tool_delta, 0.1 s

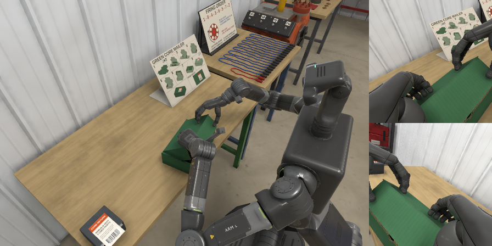R 102 830 829, -24 91 -34, -97 -22 9, 62, tips 15 9 125, 21 86 126, 4 85 125, -13 86 122, -27 88 109. L 37 830 705, 14 91 39, 64 22 -74, 62, tips 15 -8 124, 21 -85 126, 4 -85 125, -13 -85 122, -28 -87 109. Base. Camera 1796, 0 71 71, 100 0 0

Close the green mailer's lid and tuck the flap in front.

R494501513486502486499t500500500i500499500m500500500r500500500l500500500 L495500514514502514499t500500500i500500500r500500500 B500500500
